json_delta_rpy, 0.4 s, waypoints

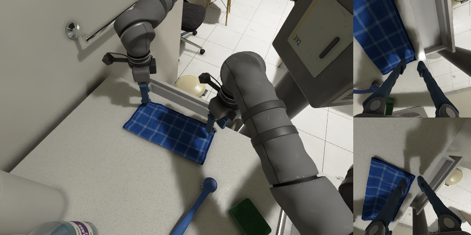R 605 -22 949, 0 0 -100, 0 -100 0, 32. L 383 139 951, 0 0 -100, -91 -40 0, 32. Camera 578 392 1471, -12 -50 -86, -99 14 5

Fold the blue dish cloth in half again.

{"right": {"position": {"x": -8.7, "y": -29.7, "z": 31.2}, "rotation": {"roll": 0.0, "pitch": 0.0, "yaw": -0.7}}, "left": {"position": {"x": 18.5, "y": -5.6, "z": 12.8}, "rotation": {"roll": 0.0, "pitch": 0.0, "yaw": 21.8}, "grip": 0.32}}
